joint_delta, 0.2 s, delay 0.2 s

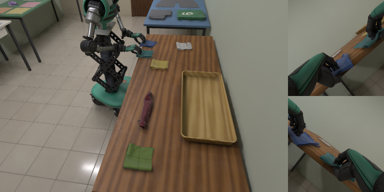R joints -9 47 -60 117 -79 -54 107, 321 -97 784, 64 12 -76, 75 13 65, 3, tips 16 43 120, 21 60 124, 4 62 124, -13 61 122, -28 63 109. L joints -12 50 -54 119 -79 -47 106, 325 107 785, 62 -15 -77, -75 20 -63, 21, tips 15 -29 124, 21 -64 125, 4 -66 125, -13 -64 122, -28 -66 109. Torso joints 300. Base. Camera 609 -1694 1680, -12 74 -66, 99 13 -3

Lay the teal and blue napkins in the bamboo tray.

R499500499499488497508497t500506497i500493498m500497500r500498500l500499500 L501495498489459495534479t502481494i500511497m500505498r500505500l500505500
